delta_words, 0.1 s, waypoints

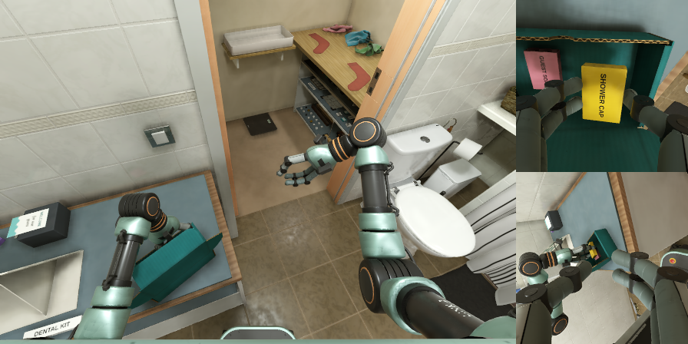R 80 526 396, -75 66 0, 66 75 0, 21, tips 0 -19 146, 12 18 147, -12 19 147. L -252 733 273, 17 99 -4, 75 -10 66, 40, tips 0 29 145, 12 -28 146, -12 -28 147. Base. Head 0 52. Camera 832, 0 79 61, 100 0 0

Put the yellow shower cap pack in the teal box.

R right 0 cw 1 open 1t500500500i500500500m500500500 L down 41 near 1 tipaway 0 close 14t500490498i500505499m500506499 B500500499 E502499
